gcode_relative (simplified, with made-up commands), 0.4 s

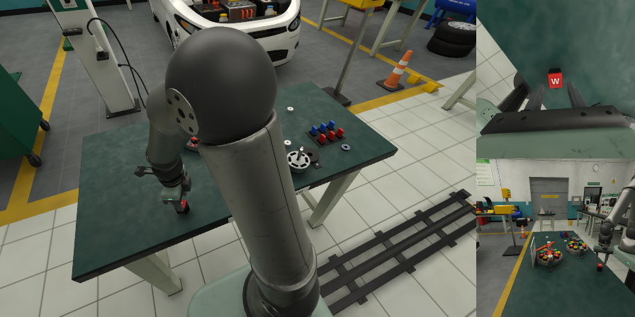R 390 149 70, 0 0 -100, 91 -41 0, 46. Camera 4 118 671, 60 -26 -75, -40 -91 0

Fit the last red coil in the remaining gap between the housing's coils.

G91 G1 X-0.5 Y0.2 Z-21.6
